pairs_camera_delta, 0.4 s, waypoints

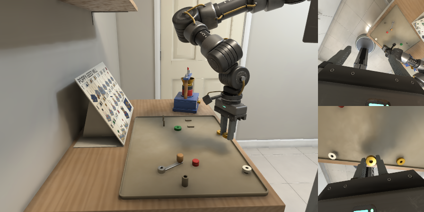R 242 100 746, 0 94 33, -36 -31 88, 29. L 239 -291 344, 1 94 34, -51 -29 81, 110. Base. Camera 1275, -1 -94 -34

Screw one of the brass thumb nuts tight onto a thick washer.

R: position x=-17 y=-97 z=+115 rotation rx=-0.2 ry=-5.2 rz=-0.8 grip=-11 | L: position x=+0 y=+0 z=+0 rotation rx=-0.1 ry=+0.0 rz=+0.0 | base forward=+0 left=+0 turn_left=+0.0
